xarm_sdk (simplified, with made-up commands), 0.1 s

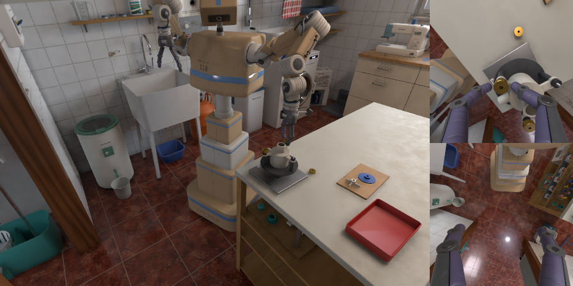R 337 -83 385, 0 0 -100, 0 100 0, 126, tips 0 -74 146, 0 74 147. L 301 535 149, 0 0 -100, 76 65 0, 33, tips 0 25 146, 0 -25 147. Base. Camera 1150 822 702, -66 -52 -55, -60 80 -5
right.set_servo_cartesian([336.6, -83.4, 384.5, -179.8, -0.2, -180.0])
right.set_gripper_position(850)
right.move_thumb(0.0, -74.4, 146.1)
right.move_index(0.0, 73.6, 146.7)
left.set_servo_cartesian([300.5, 534.7, 149.3, 179.9, 0.1, 130.2])
left.set_gripper_position(223)
left.move_thumb(0.0, 25.2, 146.1)
left.move_index(0.0, -24.5, 146.6)
base.move(0.0, 0.0, 0.0)

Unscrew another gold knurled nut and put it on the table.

right.set_servo_cartesian([336.7, -83.4, 384.5, -179.9, -0.1, -180.0])
left.set_servo_cartesian([301.0, 535.2, 149.5, 180.0, 0.2, 100.7])
left.move_thumb(0.0, 25.0, 146.0)
left.move_index(0.0, -24.4, 146.7)
base.move(-0.1, 0.0, 0.0)
